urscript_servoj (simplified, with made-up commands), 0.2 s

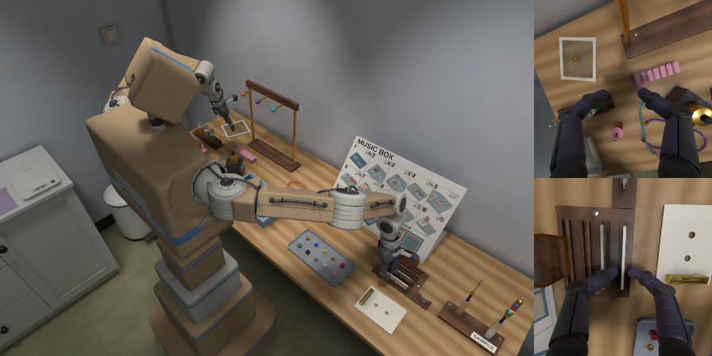R joints 90 56 -123 58 -61 5 -84, 390 -614 35, 0 -22 -98, -100 0 0, 13, tips 0 -15 146, 0 14 147. L joints 112 38 -123 102 -59 -5 -135, 480 302 153, 32 1 -95, -27 -96 -11, 44, tips 0 30 146, 0 -30 146. Torso joints 527. Base. Camera -309 -797 1069, 49 54 -69, 71 -70 -4
right: servoj([1.5692, 0.9692, -2.1526, 1.0076, -1.0668, 0.0788, -1.4575])
right: rq_move(229)
right: set_thumb([0.000, -0.015, 0.146])
right: set_index([0.000, 0.014, 0.147])
left: servoj([1.9548, 0.6668, -2.1489, 1.7757, -1.0308, -0.0829, -2.3607])
left: rq_move(167)
left: set_thumb([0.000, 0.030, 0.146])
left: set_index([0.000, -0.030, 0.146])
set_torso([0.527])
set_base([0.000, 0.000, 0.0000])

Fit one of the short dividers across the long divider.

right: servoj([1.5679, 0.9696, -2.1524, 1.0073, -1.0640, 0.0783, -1.4578])
right: set_index([0.000, 0.015, 0.147])
set_base([0.000, 0.000, -0.0004])
